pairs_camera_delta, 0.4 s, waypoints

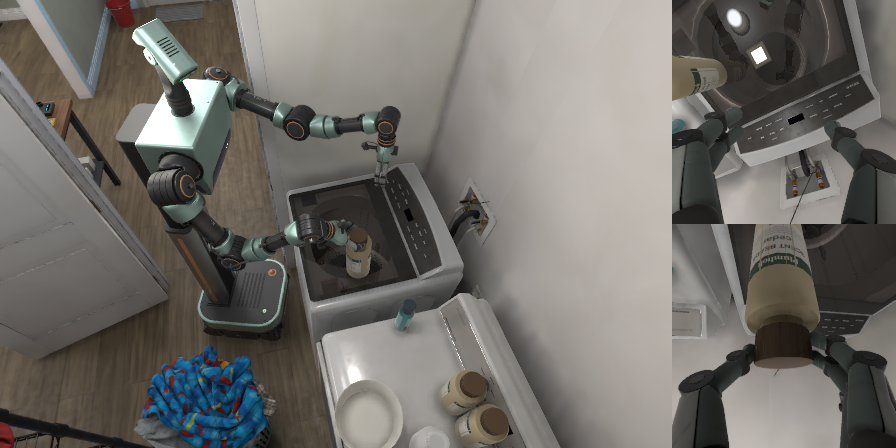R 73 45 1303, 65 15 75, -43 -74 52, 54, tips 0 -37 145, 12 34 147, -12 34 147. L 173 -187 1383, 3 59 81, 29 -78 56, 91, tips 0 55 146, 12 -54 147, -12 -54 147. Camera 1320, 1 -58 -82

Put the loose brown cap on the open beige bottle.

R: position x=+0 y=+7 z=+10 rotation rx=-0.4 ry=+0.1 rz=+0.4 grip=-14 thumb thumb_x=+0 thumb_y=+17 thumb_z=-4 index index_x=+0 index_y=-15 index_z=-3 middle middle_x=+0 middle_y=-14 middle_z=-3 | L: position x=+0 y=-1 z=+0 rotation rx=+0.0 ry=+0.1 rz=+0.0 grip=+1 thumb thumb_x=+0 thumb_y=+0 thumb_z=+0 index index_x=+0 index_y=-1 index_z=+0 middle middle_x=+0 middle_y=-1 middle_z=+0
